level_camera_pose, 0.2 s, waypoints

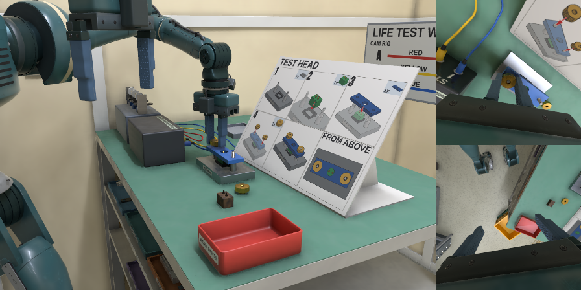R -137 69 525, 0 100 0, 46 0 89, 110. L -6 260 914, 0 100 0, 76 0 -65, 28. Base. Camera 1178, 0 29 96, 100 1 0
R466517381500600500546500589110 L498565478500600500576500435028 B500500500

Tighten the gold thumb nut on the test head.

L498565478500600500534500406000
